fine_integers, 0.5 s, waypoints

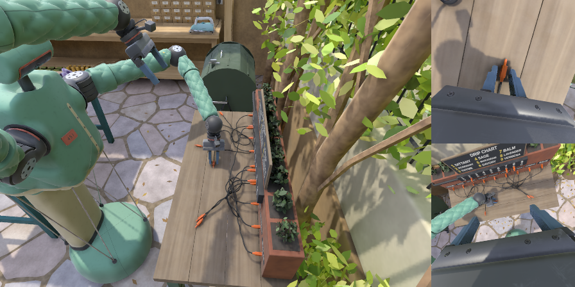R 556 35 1382, 50 0 -87, 1 -100 0, 110. L 726 147 820, 2 -38 -93, -100 -5 0, 25. Base. Camera 817 -717 1761, -7 73 -68, 100 8 -1
55561,3531,138227,30335,109,8145,11000,72648,14674,82029,20600,-19659,4033,2544,0,0,0

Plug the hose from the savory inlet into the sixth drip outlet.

55465,3486,138105,30329,107,8140,11000,72552,14594,81478,20660,-19710,3981,44,-5,5,4
